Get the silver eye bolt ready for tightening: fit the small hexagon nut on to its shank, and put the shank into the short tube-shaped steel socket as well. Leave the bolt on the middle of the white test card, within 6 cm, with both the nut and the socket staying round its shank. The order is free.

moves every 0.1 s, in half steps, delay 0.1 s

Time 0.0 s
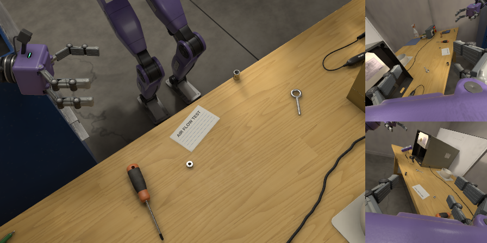C558 R433654379598517502505484401128e341592437 L567640454457520412412511545128e560687559

hold
R512498500501498504500
R532494501504494511500
R557494501507492519500
R575496502508490526500
R583502503507490530500
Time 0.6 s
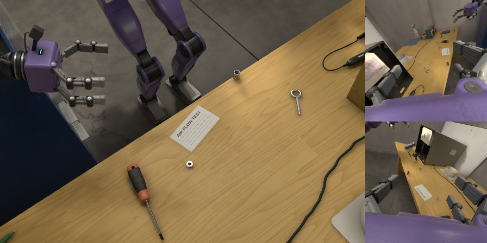C558 R442653379596527508511488401128e343592435 L567640454457520412412511545128e560687559

R582508505505490531500
R578512507503494529500
R572516508502496527500
R563516508500498524500
R556518507498500522500
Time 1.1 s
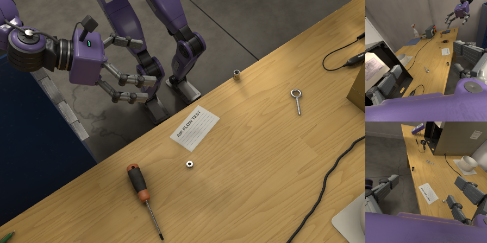C558 R463656381584551516521497402128e349594423 L567640454457520412411511545128e560687559

R552518506498500522500
R549518508499500520500
R549518510499502520500
R549520512499504520460
R553522513497504520460e543548450
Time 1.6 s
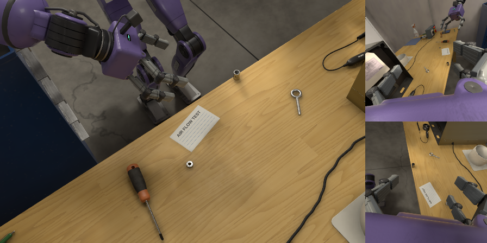C558 R477661384572567515521500402128e356604411 L567640454457520412411511545128e560687559

R557526513496504522460
R562528518494506523500
R567532523494510525460
R574530530491514527466
R577532537491516529500
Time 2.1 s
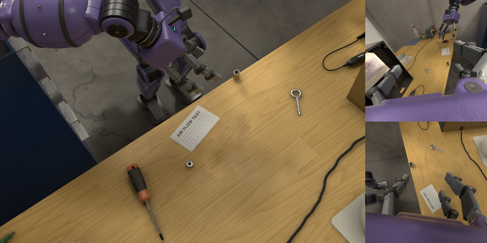C558 R494668389557582508515500401088e372618397 L566640454458520412411511545128e560687559

R580528544490520527500e629524452
R579526550488524524500
R570520554489526520500
R562514555489526518500
R549508547490524513500
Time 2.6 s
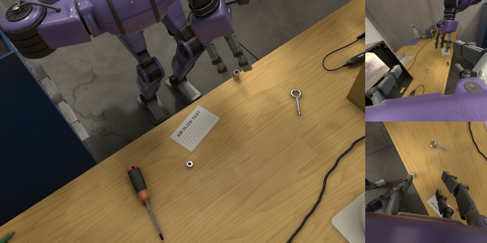C558 R514675402536593490495491401070e408625385 L567640454457520412411511545128e560687559

R536504538492518509500
R520502524495510505500
R509500510498504502500
hold
R498500500
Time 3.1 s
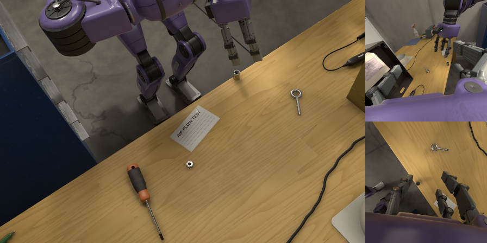C558 R521676409529594481484485402070e427626385 L567640454457520412412511545128e560687559

hold
hold
L500500500
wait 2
R497514504497504495464
R495528505494508489500
R493540507488512484500
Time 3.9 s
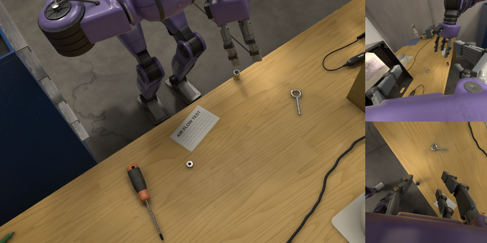C558 R521677409530593480483485403070e427626385 L567640454457520412412511545128e560687559

R490548509487514482500e486526500
R490552511485514481500e490532500
R490548509485514483500e497542504
R490540511488512486500
R493532507491508490500
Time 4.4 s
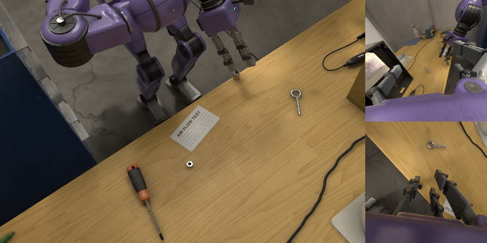C558 R518690412541584465468477408034e424635386 L567640454457520412412511545128e560687559

R495518503497504495500
R500506502
hold
hold
hold
hold
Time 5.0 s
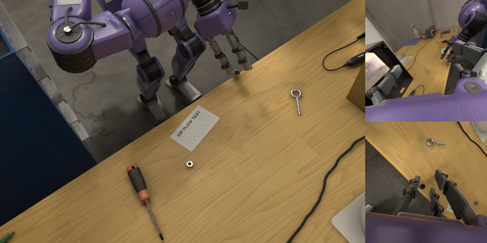C558 R517694413543581460463475410034e424640386 L567640454457520412412511545128e560687559

hold
R498518500
R496534499
R496540499
R498532500
R500518500
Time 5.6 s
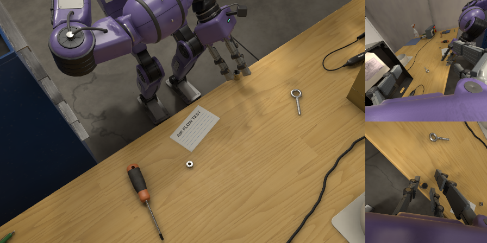C558 R517701412543581460464475410034e423644387 L567640454457520412412511545128e560687559

hold
R500500500
R500500500500500500474
hold
hold
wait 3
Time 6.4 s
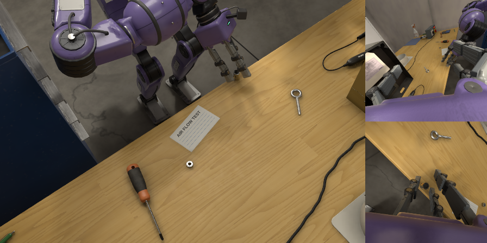C558 R517702412543581460464475410025e423645387 L567640454457520412412511545128e560687559

hold
hold
hold
R500500500500500500504
hold
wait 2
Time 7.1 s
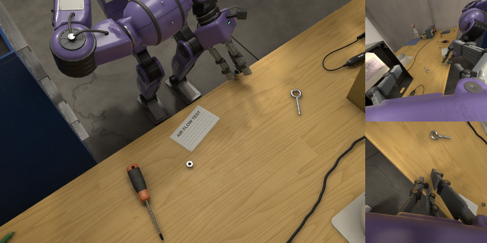C558 R517702412543581460464475410014e423645387 L567640454457520412412511545128e560687559

hold
hold
R498482500
R495464495500502500500e501474496
R481460479500506500500e481464493
R464468458500508500500e454466494
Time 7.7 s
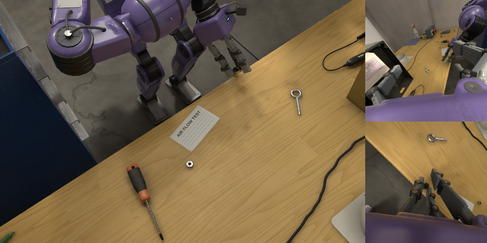C558 R516697411543581459462475411014e423643386 L567640454457520412412511545128e560687559

R449482439500510500500e428470496
R439494429500512500500e417472500
R435498426500512500500e414472506
R435500426500512500500e415472510
R437498427500512500500e421468513
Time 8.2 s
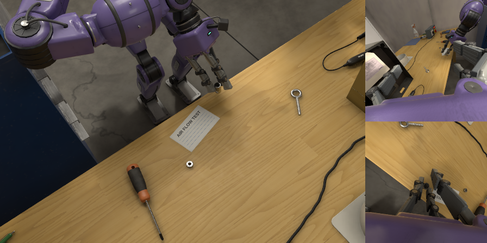C558 R501694394538581455453475415014e404634386 L567640454457520412412511545128e560688559

R437500427500512502500
R444502434500510502500
R453506444498510500500
R469520467
R486528486498504500500
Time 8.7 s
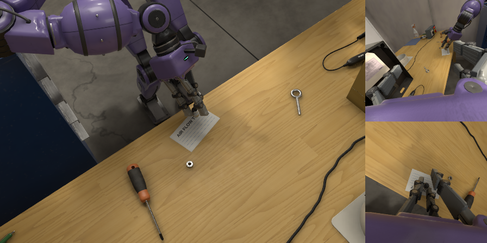C558 R486695377534581452445475420014e385628390 L567640454457520412412511545128e560688559

R497522495
hold
hold
R500500502502500500500
hold
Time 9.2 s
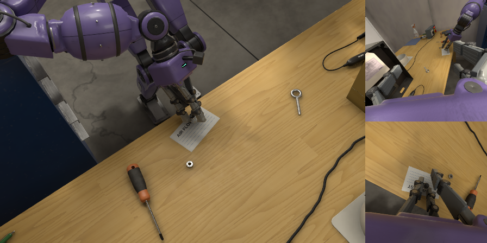C558 R485698376533581451445474421014e384629391 L567640454457520412412511545128e560688559

hold
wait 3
R500506500
R500514500
R500516500
R502512500500500500521
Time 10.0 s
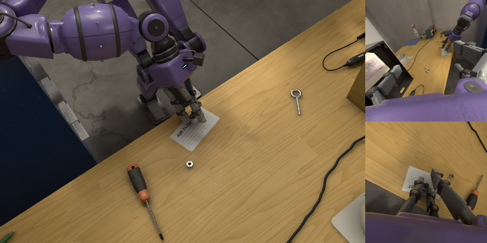C558 R485700376533581451445475421014e384630391 L567640454457520412412511545128e560688559

hold
hold
hold
hold
hold
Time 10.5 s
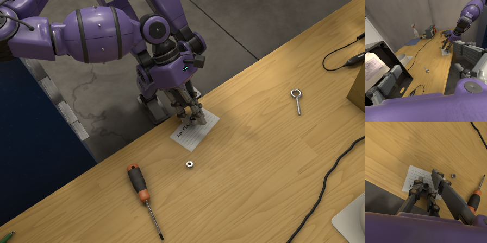C558 R486701376533581451445475421023e385631390 L567640454457520412412511545128e560688559

hold
hold
R498482500
R498464498500498500500e491474503
R499458494506490503500e491460505
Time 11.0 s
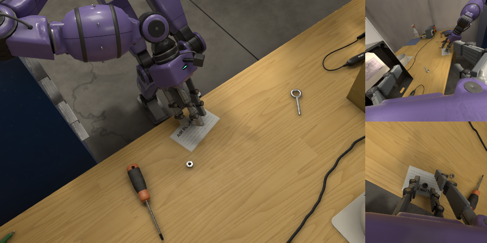C558 R485699375533581451445475421035e384630391 L567640454457520412412511545128e560688559

R500466488511480508500
R500476474512472512500
R500484464514468512500
R498494461514468512500
R498500461512468514500
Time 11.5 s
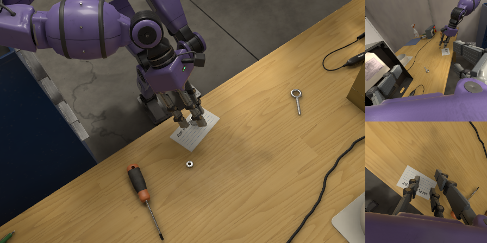C558 R485692369534588468466480408035e381621392 L567640454457520412412511545128e561688559

R498504461512468516500
R499504459512468516500
R499502459510468516500
R496502461507470517500
R498504461507470519500
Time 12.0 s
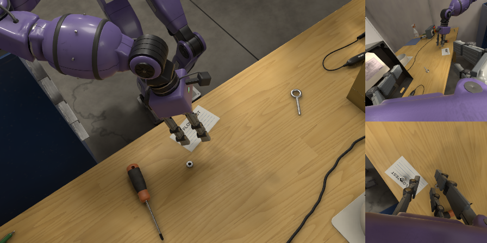C558 R485692358528595487497487401035e387621390 L567640454457520412411511545128e561688559

R499504459505468519500
R497506459505468519500
R496508461503468519500
R497518469503468519500
R498528475501470520500
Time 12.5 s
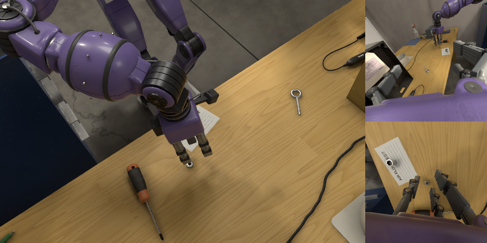C558 R484694348512599499528495404035e400624386 L567640454458520412411511545128e561688559

R498534486499474518500
R501534496498478514500e533506497
R498524500499486508500
hold
hold
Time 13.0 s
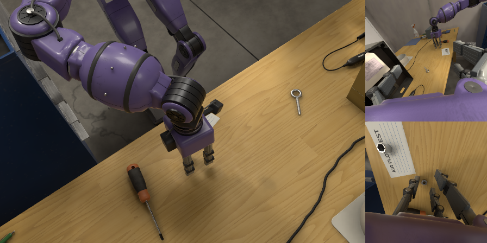C558 R484701345500600500547500412035e410627385 L567640454457520412412511545128e560687559

hold
hold
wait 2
R497506504500484500500
R497512506500470500500
R495514505500464500500
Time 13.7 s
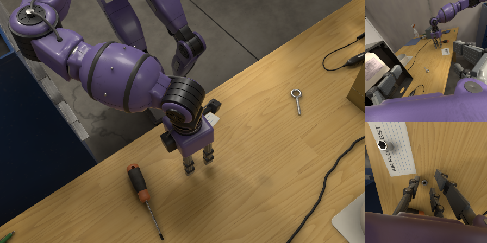C558 R483702346500600500554500416035e410627385 L567640454457520412412511545128e560687559

R495514503500464500500
R498516502500474500500
R500516500500488500500
R500512500500496500500
hold
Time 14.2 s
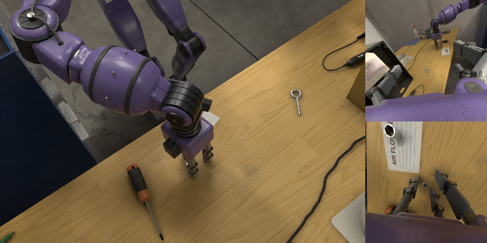C558 R483706346500600500571500430035e409629385 L567640454457520412412511545128e560687559

hold
R500502500500500500474
hold
hold
hold
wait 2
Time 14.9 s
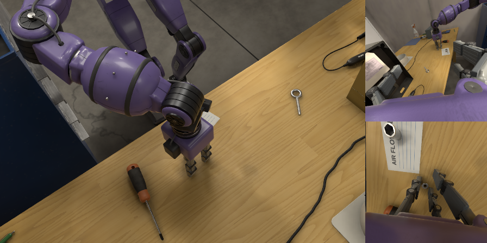C558 R483706346500600500571500430017e409630385 L567640454457520412412511545128e560687559

hold
hold
R499482504500502500500
R500464510500506500505
R500450524500514500500
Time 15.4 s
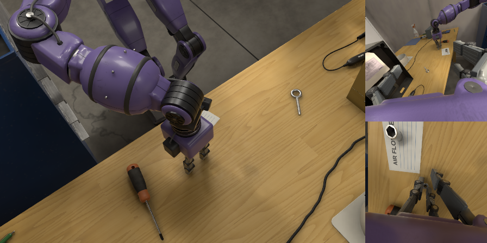C558 R483704347500600500571500429013e409629385 L567640454457520412412511545128e560687559

R497448542500520500500
R497456564500526500500
R497472581502530500500
R497486583502528500500
R496494572502524500500
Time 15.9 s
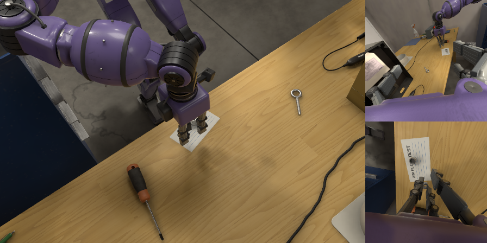C558 R482693363500600499553499415013e402623386 L567640454457520412412511545128e560687559

R496500558502518500500e489492502
R499500542502512500500e496492501
R500500522502506500500e496494501
hold
hold
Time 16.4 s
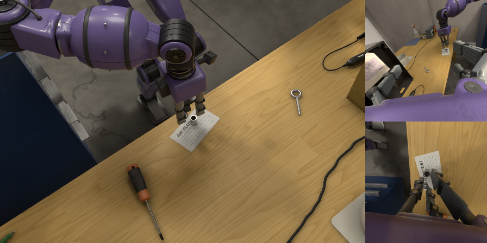C558 R482693374500600499542499409013e399621387 L567640454457520412412511545128e560687559

hold
hold
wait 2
R512506504
R521512509
R524518512
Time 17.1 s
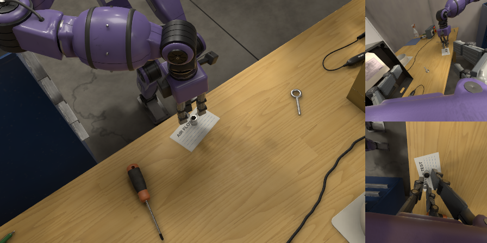C558 R483694375500600500542500409013e400621387 L567640454457520412412511545128e560687559

R522522512
R515522507
R506518503500500500521
R500510500
hold
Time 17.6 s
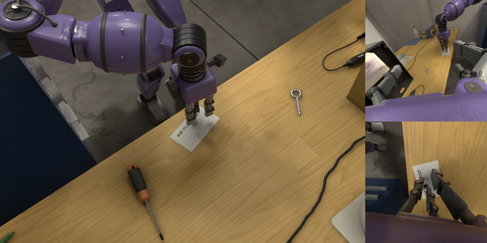C558 R487699377500600500542500409013e404624386 L567640454457520412412511545128e560687559

hold
hold
hold
hold
hold
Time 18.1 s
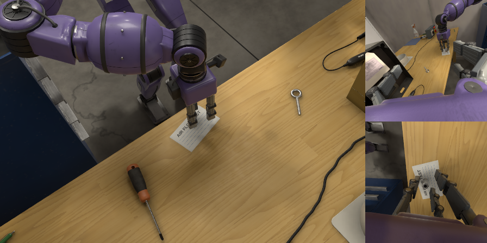C558 R487699377500600500542500409034e404624386 L567640454457520412412511545128e560687559

R502482500500500500511
R508464501500496500500
R531464509500484500500
R556476515500474500500
R574490520500468500500
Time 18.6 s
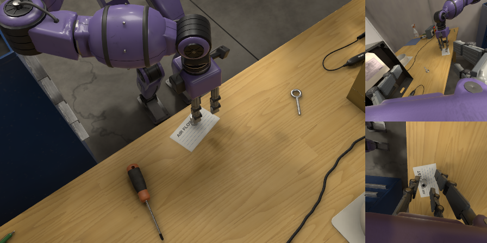C558 R491693378500600500549500413035e406623385 L566640455457520412412511545128e560687559

R580498521500464500500
R581502524500464500500e579504501
R581502524500464500500
R581502524498464500500
R580502521498466500500
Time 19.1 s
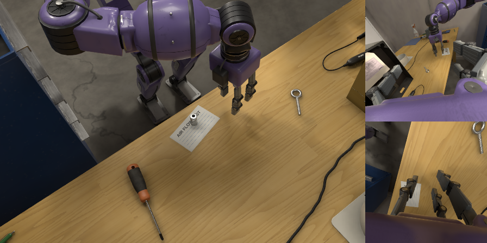C558 R513692384499600500575501434045e427625385 L567640454457520412411511545128e560687559

R580502521500466498500
R579502523500464498500
R581502524498464498500
R581502524498466500500
R579502523500466500500
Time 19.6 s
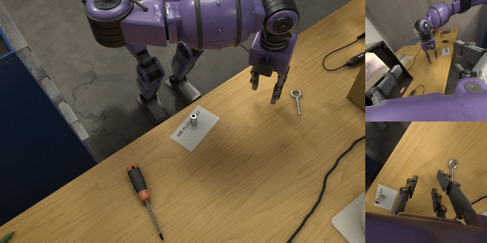C558 R535693390500600500593500463045e449627391 L567640454458520412411511545128e560687559

R580502521500466498500
R576510521498466498500
R566518519498468498500
R541528511498476498500
R516534503498484500500
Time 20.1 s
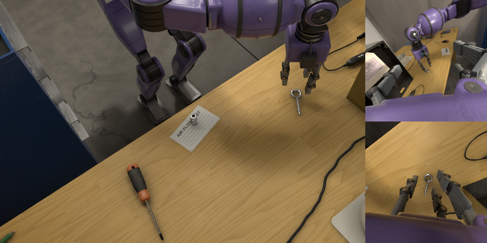C558 R555696396500600500600500493045e470629402 L567640454457520412412511545128e560687559

R502526498500492500500
hold
R500500500500500498500
hold
hold
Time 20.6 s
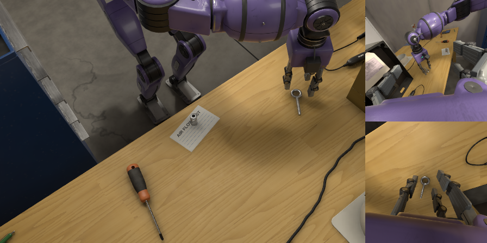C558 R556700396500600500600500498045e472632404 L567640455457520412412511545128e560687559

hold
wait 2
R500516502500502500500
R499532504
R499534504500502500500
R500524502
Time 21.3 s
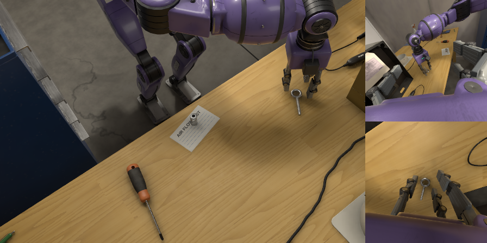C558 R555704397500600500600500497045e472634404 L567640454457520412412511545128e560687559

R500512500
hold
R500504500500500500477
hold
hold
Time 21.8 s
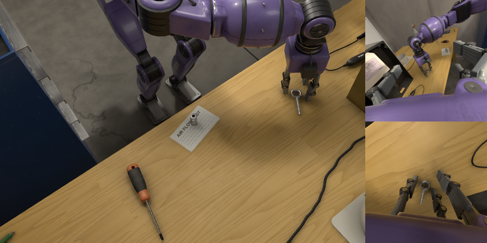C558 R555706397500600500600500497046e472635404 L567640454457520412412511545128e560687559

hold
hold
hold
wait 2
R500488500500502500500
R500468500500504500500
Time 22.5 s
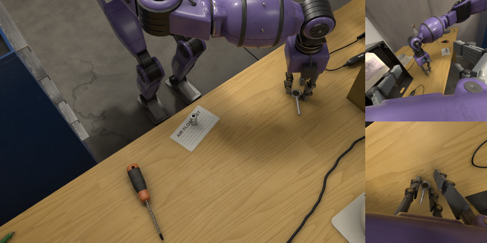C558 R555706397500600500600500497029e472635404 L567640454457520412412511545128e560687559

R496444497502512500500
R490432496506522501500
R479426492508528499500
R467424489506532499500
R458424485506534499500
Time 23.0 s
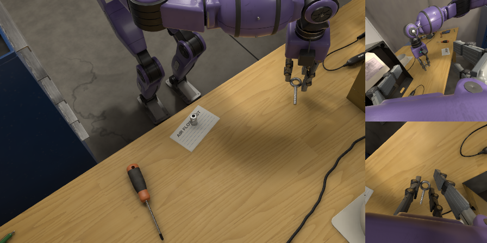C558 R552690396501600504598500479029e469628401 L567640454457520412412511545128e560687559

R452428484509532497500
R450430484509532497500
R452436484509532497500
R460460485509532497500
R469488489511534494500
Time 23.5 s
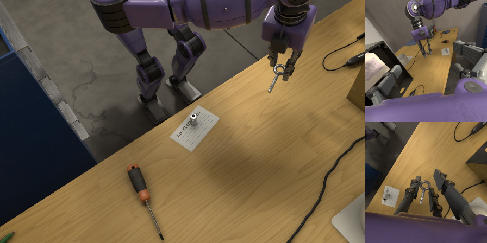C558 R540671391506599509586499450029e454620393 L567640454457520412412511545128e560687559

R475502490511536492500e450504482
R475500490511536492500e448502483
R475500492511534492500
R475500492510534489500
R475500490508534487500
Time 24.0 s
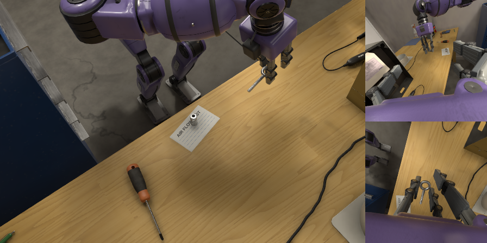C558 R533671389516597515568500426029e440620388 L567640454457520412412511545128e560687559

R473500490508536487500
R475500492508536489500
R475500492506534489500
R475500490506534487500
R475498490506534487500
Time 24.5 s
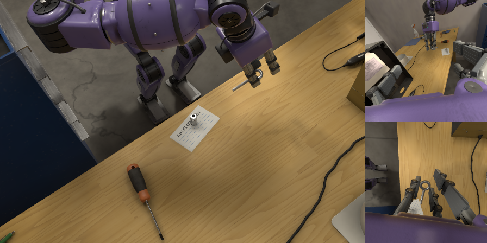C558 R526671386534593513536499407029e423622385 L567640454457520412412511545128e560687559

R475500490504534487500
R475498490502534486500
R475500490502534486500
R475500490500534486500
R473500490500536486500e446486509
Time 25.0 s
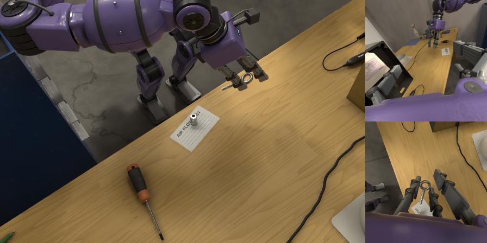C558 R519671383549587502504500400029e406623385 L567640454457520412412511545128e560687559

R473498490500536486500e452486510
R475498490498534488500
R473500490498534488500
R476500488496536487500
R473500490496536487500
